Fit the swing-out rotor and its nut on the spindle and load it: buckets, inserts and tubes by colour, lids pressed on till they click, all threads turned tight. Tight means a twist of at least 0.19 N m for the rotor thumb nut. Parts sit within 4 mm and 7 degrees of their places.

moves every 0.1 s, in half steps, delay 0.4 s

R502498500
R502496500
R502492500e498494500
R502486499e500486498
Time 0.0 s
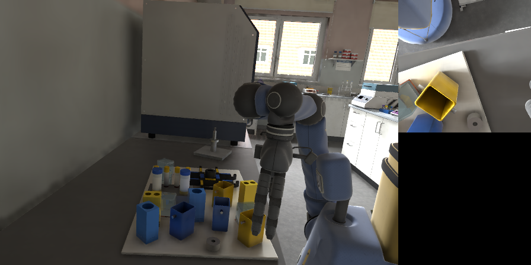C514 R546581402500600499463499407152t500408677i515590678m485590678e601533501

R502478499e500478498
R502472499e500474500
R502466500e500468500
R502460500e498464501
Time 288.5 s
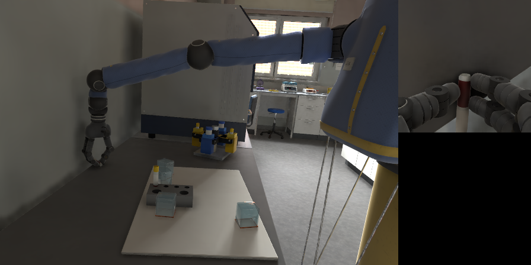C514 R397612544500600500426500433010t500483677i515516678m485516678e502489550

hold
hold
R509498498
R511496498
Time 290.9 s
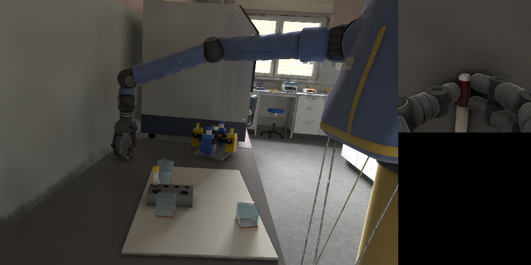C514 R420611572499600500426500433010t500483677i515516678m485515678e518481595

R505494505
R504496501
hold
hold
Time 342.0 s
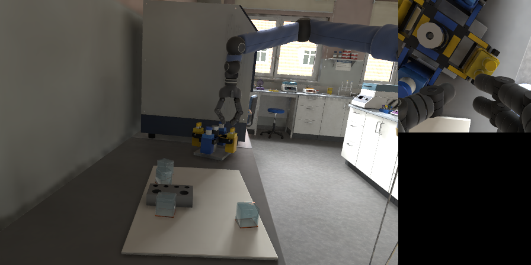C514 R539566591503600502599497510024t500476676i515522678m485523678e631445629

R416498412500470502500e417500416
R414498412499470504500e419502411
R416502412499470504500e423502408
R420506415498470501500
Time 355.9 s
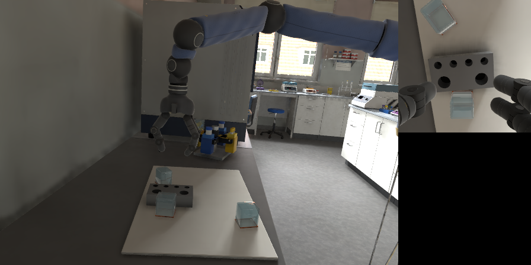C514 R484570469501600500599499486068t500454676i515544678m485544678e566451533

R497546462
R499544477
R501538488
R503520497
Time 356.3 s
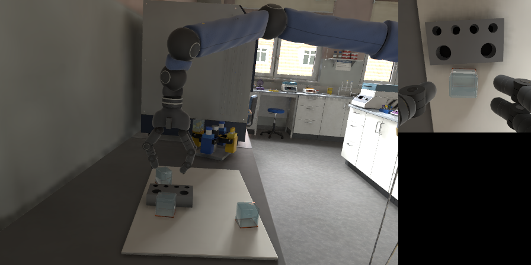C514 R481578452500600500600500490068t500454676i515544678m485544678e563458517

hold
hold
hold
R505522497
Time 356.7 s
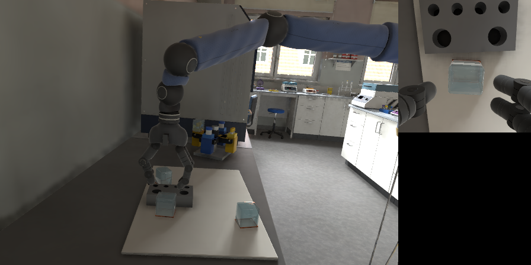C514 R480589446500600500600500492068t500454676i515544678m485544678e563466510

R507546496
R507556496
R502546499t500504500i500496500m500496500e499532479
R504528499500500500500t500512500i500488500m500488500
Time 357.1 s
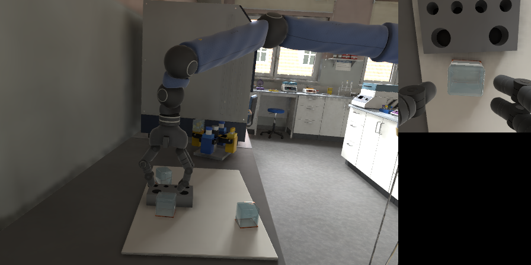C514 R480589446500600500600500491068t500454676i515544678m485544678e563467510

R504508499i500488500m500488500
R504498499t500501500i500499500m500499500
Rt500505499i500497499m500496499
R502500499t500516496i500490497m500489497
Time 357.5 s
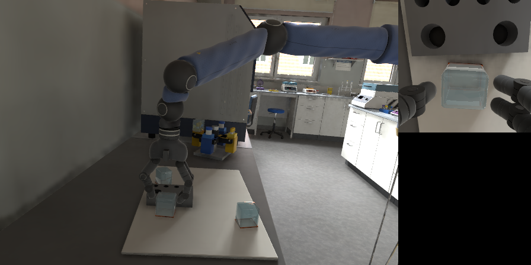C514 R481600446500600500600500491067t500454676i515544678m485544678e563472508

Rt500525493i500482495m500482495
hold
Rt500524493i500480496m500480496
R502494499
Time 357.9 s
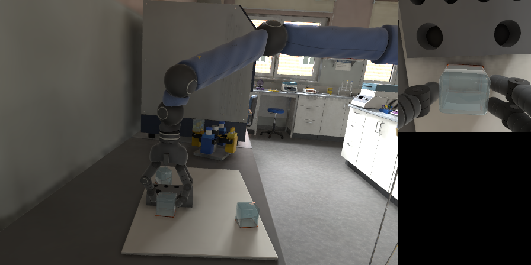C514 R481601446500600500600500492053t500461676i515537678m485537678e563473508

R502472499
R504446499
R504420501
R503406503
R506410510
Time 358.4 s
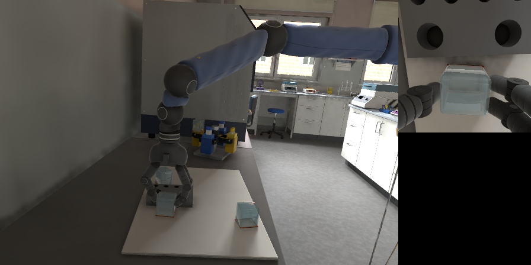C514 R481600446500600500600500492050t500463676i515536678m485536678e563472508

R508422518
R509434529500502498500
R512438536
R515444549500504500500
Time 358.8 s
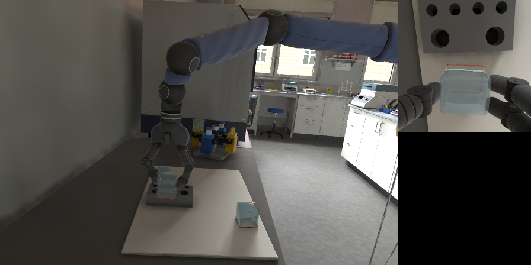C514 R481584447499600500600501492050t500463676i515536678m485536678e563463512

R519448558500506500500
R521456567500506498500
R522462571500504498500e513476559
R523468577500506498500e519470566
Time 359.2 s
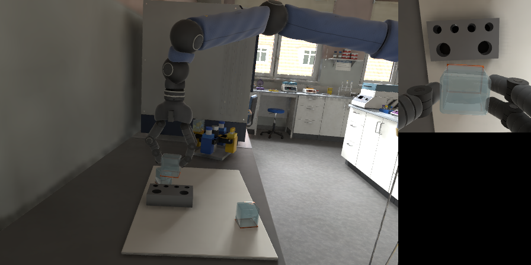C514 R483570454500600500600500490050t500463676i515536678m485536678e564454520

R525470586500506500500e523458567
R528474599500508498500e527464574
R530476606500508498500e530476581
R533482613500508498500
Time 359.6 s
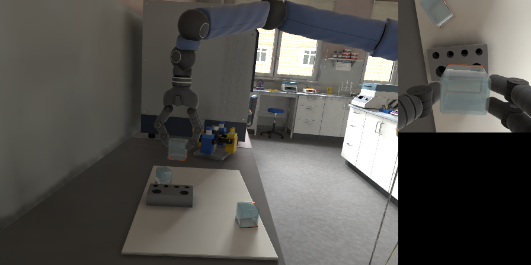C514 R488561471500600499599500486050t500463676i515536678m485536678e568444540

R534488617500508500500
R533490621500510500500
R535492621500510498500
R535494619502508499500e544500581
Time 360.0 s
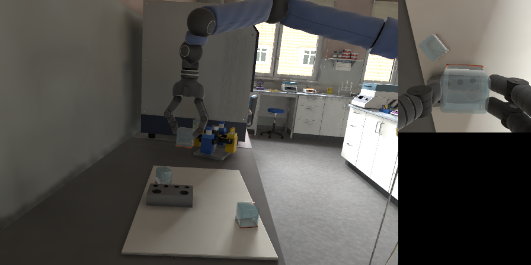C514 R494557494500600500598500480050t500463676i515536678m485536678e576437560

R533496619502508500500e547498577
R533496619500510500500
R535498621500510498500
R535496621500508498500
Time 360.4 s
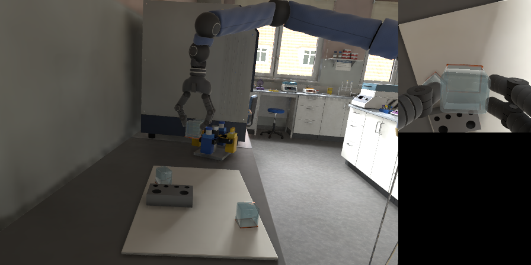C514 R500556518500600499597500474050t500463676i515536678m485536678e584437576

R533496619500508500500e551508564
R533498621502510500500e553504560
R533496619502510500500
R534498617502508499500
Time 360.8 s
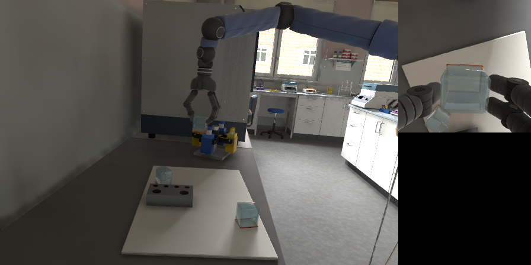C514 R507556544500600499595500468050t500463676i515536678m485536678e596437595

R530500608502508499500
R522508579500506500500
R515512547500504500500
R507508520
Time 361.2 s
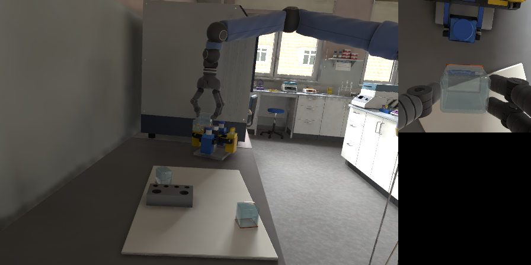C514 R513556570500600499592500461050t500463676i515536678m485536678e609438610

hold
R503496497502500500500
hold
R505498497
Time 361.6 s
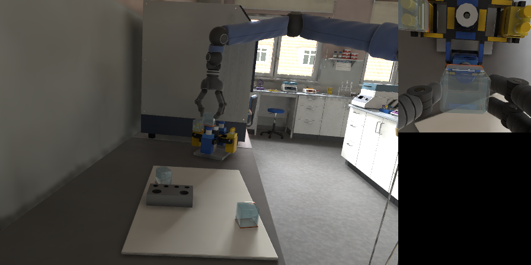C514 R517558586500600499591499458050t500463676i515536678m485536678e618442618

R505512497500498500500e489504493
R505530497502496499500
R503542497
R503546497500498500500
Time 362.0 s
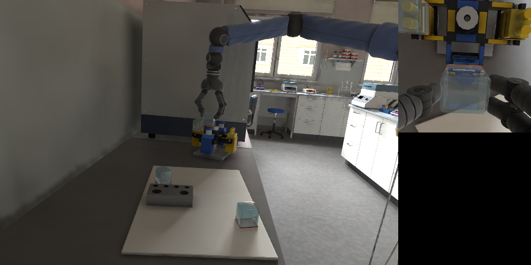C514 R518558586500600500591500458050t500463676i515536678m485536678e618442618

R505536497
R504524499
hold
R503498497
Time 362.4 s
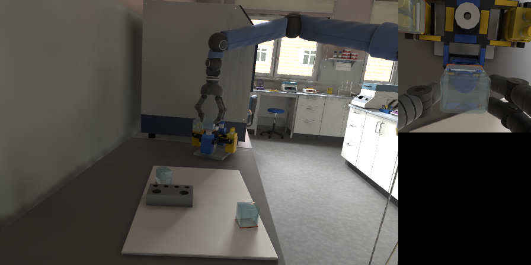C514 R518567586501600500592499460050t500463676i515536678m485536678e615445617

R503496497
hold
hold
R500502498
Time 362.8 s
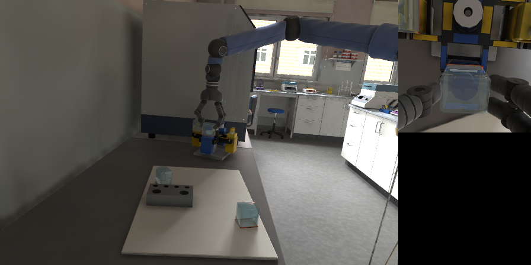C514 R518571586501600500592499460050t500463676i515536678m485536678e615447618

R500508498
R500508498
R503506497
R503506497
R504508499
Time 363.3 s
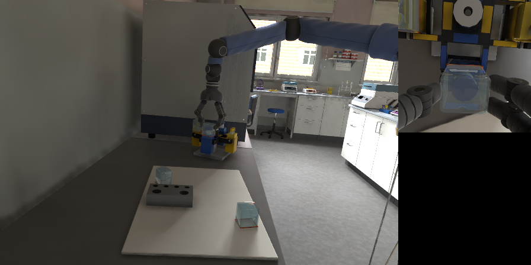C514 R518572586501600500592499460050t500463676i515536678m485536678e615447618

R504512499
R504516499
R502520499
R504522501
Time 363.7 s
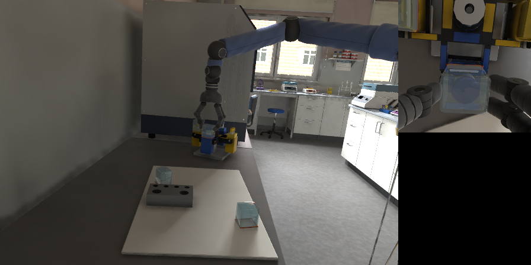C514 R518573586501600500592499460050t500463676i515536678m485536678e615448617

R504522501
hold
hold
hold
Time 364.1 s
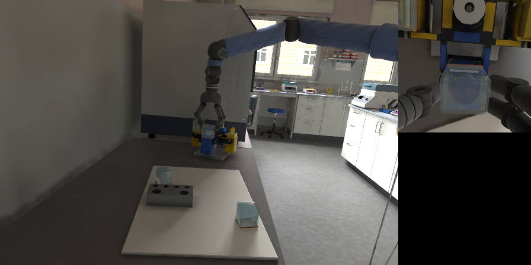C514 R518574586500600500592500460050t500463676i515536678m485536678e614449617

R506518501
R506510499
R506500499500500500500e499496498
R506496499e499496498
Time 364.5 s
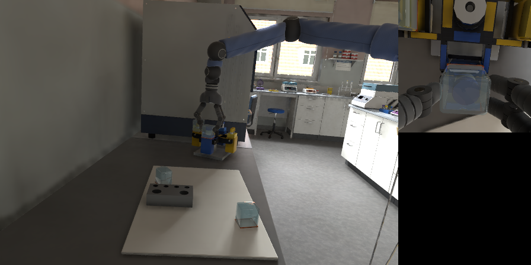C514 R517574586501600500592499460050t500463676i515536677m485536678e614449617

R507492498
hold
hold
R505494497
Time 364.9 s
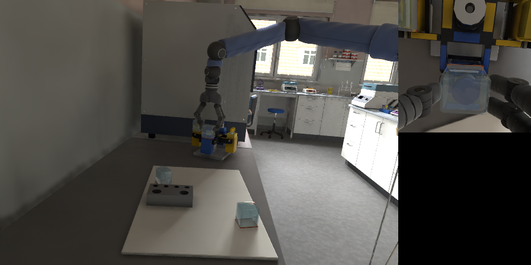C514 R518574586501600500592499460050t500463676i515536678m485536678e614448617

hold
R503494497
R503490497
R502488499
